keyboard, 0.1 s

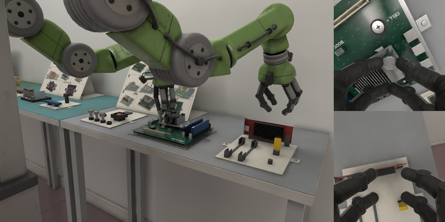R 337 172 742, 30 90 30, 71 0 -71, 30, tips 18 -23 147, 18 23 147, -18 23 147, -18 -23 147. L -4 235 931, 7 100 2, -36 0 93, 14, tips 19 14 146, 18 -15 146, -18 -5 143, -18 6 143. Base. Camera 1192, 0 25 97, 100 -1 0

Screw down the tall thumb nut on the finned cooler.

L> s4 e13 x14 thumb 0 2 1 index 0 -2 1 middle 0 -2 1 ring 0 2 1
